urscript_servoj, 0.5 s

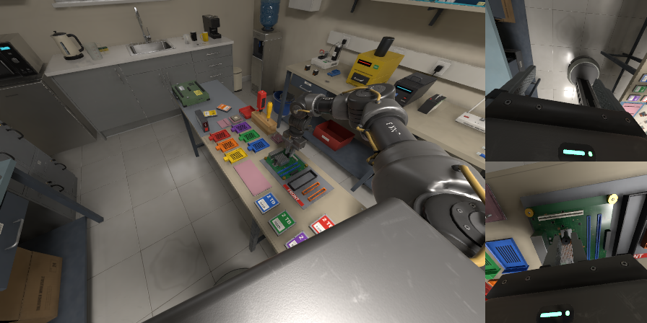R joints 85 45 -114 64 -63 9 8, 567 -487 69, 0 0 -100, -97 -23 0, 20. L joints -30 139 34 102 -73 39 136, 477 416 438, 0 0 -100, 0 -100 0, 110. Torso joints 869. Base. Camera 121 -30 700, 59 -25 -77, -39 -92 0
servoj([1.4770, 0.7880, -1.9941, 1.1126, -1.1009, 0.1495, 0.1413]) # right
rq_move(209) # right
servoj([-0.5191, 2.4298, 0.5991, 1.7842, -1.2760, 0.6741, 2.3651]) # left
rq_move(0) # left
set_torso([0.869])
set_base([0.000, 0.000, 0.0000])

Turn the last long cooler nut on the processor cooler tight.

servoj([1.5646, 0.7605, -2.2034, 1.1609, -0.9769, 0.2337, -0.8138]) # right
